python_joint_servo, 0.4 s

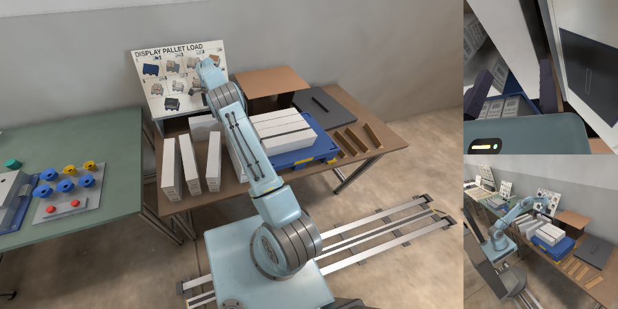R joints -10 65 -17 44 -9 86 66, 761 47 186, 0 0 -100, 100 -7 0, 65. Torso joints 531. Base. Camera 10 163 770, 57 -17 -80, -29 -96 0
arm.servo_j([-0.167, 1.138, -0.298, 0.765, -0.157, 1.505, 1.152])
arm.gripper.move(0.065)
torso.move(0.531)
base.move(0.000, 0.000, 0.000)

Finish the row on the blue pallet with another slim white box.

arm.servo_j([-0.169, 1.183, -0.285, 0.823, -0.104, 1.369, 1.196])
arm.gripper.move(0.057)
